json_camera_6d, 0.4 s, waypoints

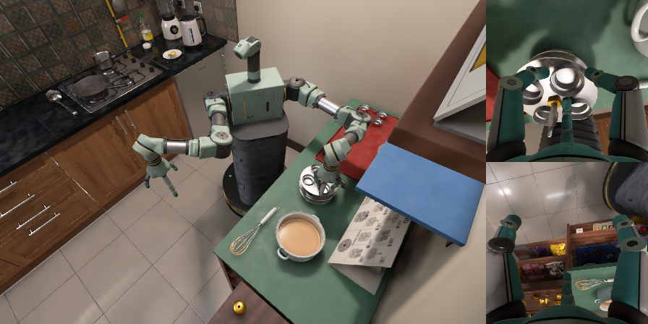R -340 91 1095, 6 63 77, 98 -17 6, 142, tips 0 -82 147, 71 41 147, -71 41 147. L 366 113 1121, 7 64 77, -47 70 -54, 62, tips 0 39 146, 34 -19 147, -34 -20 146. Base. Camera 1069, -6 -63 -77
{"right": {"position": [-0.340, 0.091, 1.095], "rotation": [-0.172, -0.756, 0.632, 0.983, -0.174, 0.060], "gripper": 0.142, "thumb": [0.000, -0.082, 0.147], "index": [0.071, 0.041, 0.147], "middle": [-0.071, 0.041, 0.147]}, "left": {"position": [0.366, 0.113, 1.121], "rotation": [0.878, 0.329, -0.347, -0.474, 0.699, -0.536], "gripper": 0.062, "thumb": [0.000, 0.039, 0.146], "index": [0.034, -0.019, 0.147], "middle": [-0.034, -0.020, 0.146]}, "base": [0.000, 0.000, 0.000]}

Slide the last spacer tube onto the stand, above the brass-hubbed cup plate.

{"right": {"position": [-0.340, 0.091, 1.095], "rotation": [-0.171, -0.755, 0.633, 0.983, -0.173, 0.059], "gripper": 0.142, "thumb": [0.000, -0.082, 0.147], "index": [0.071, 0.041, 0.147], "middle": [-0.071, 0.041, 0.147]}, "left": {"position": [0.364, 0.069, 1.074], "rotation": [0.877, 0.329, -0.349, -0.475, 0.699, -0.535], "gripper": 0.046, "thumb": [0.000, 0.030, 0.146], "index": [0.025, -0.014, 0.147], "middle": [-0.026, -0.015, 0.146]}, "base": [0.000, 0.001, 0.000]}
